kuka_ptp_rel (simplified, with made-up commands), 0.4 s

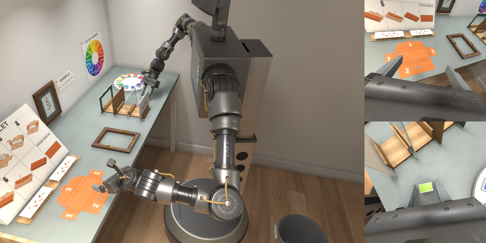R joints 40 84 -88 107 -14 3 -125, 385 -446 26, 41 44 -80, 74 -68 0, 46. L joints 0 56 -3 114 -48 -6 -126, 497 342 141, 61 -58 -54, -70 -72 -2, 110. Torso joints 791. Base. Camera 288 1065 961, -8 -79 -61, -100 8 3

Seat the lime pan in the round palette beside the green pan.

R: GRIP(30.2)
